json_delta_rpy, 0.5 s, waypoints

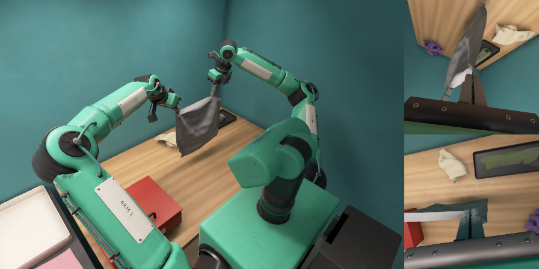R 594 -352 333, 21 10 -97, 3 -99 -10, 2. L 595 -137 337, 12 -67 -73, 95 29 -10, 2. Base. Camera -63 374 841, 56 -56 -61, -69 -72 3

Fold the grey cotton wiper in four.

{"right": {"position": {"x": -0.5, "y": 0.6, "z": -0.2}, "rotation": {"roll": 0.4, "pitch": -0.1, "yaw": -1.1}, "grip": 0.03}, "left": {"position": {"x": 1.7, "y": 0.4, "z": 0.3}, "rotation": {"roll": -0.1, "pitch": -1.0, "yaw": -1.6}}}
